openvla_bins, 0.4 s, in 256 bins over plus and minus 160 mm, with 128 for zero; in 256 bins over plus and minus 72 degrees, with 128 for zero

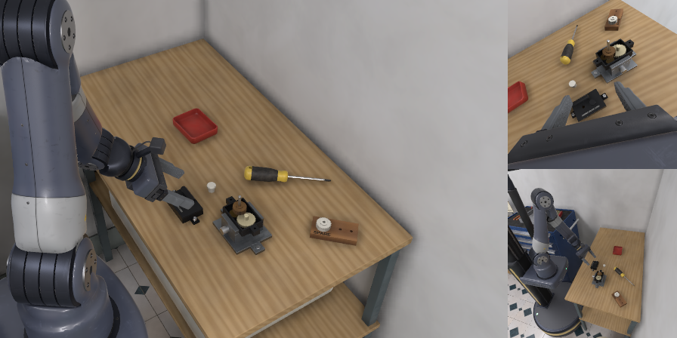R -150 39 1238, 66 35 66, 30 68 -67, 80. Base. Camera 997, 4 -71 -70

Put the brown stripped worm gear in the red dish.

191 120 108 126 156 166 163 128 128 128
